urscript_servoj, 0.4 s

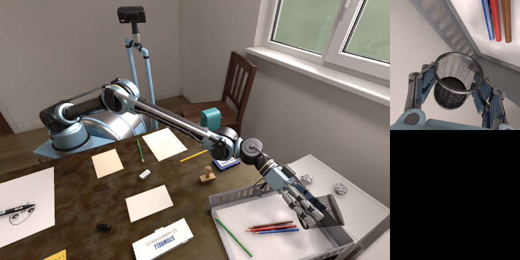R joints -84 65 104 -66 32 36, 508 1176 111, 57 79 -23, -75 39 -52, 79. Camera 923 937 647, -77 -23 -59, -28 96 1
servoj([-1.4617, 1.1408, 1.8090, -1.1467, 0.5589, 0.6252])
rq_move(87)

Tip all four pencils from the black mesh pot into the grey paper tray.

servoj([-1.4651, 1.1706, 1.7000, -1.1508, 0.5576, 0.6475])
rq_move(107)
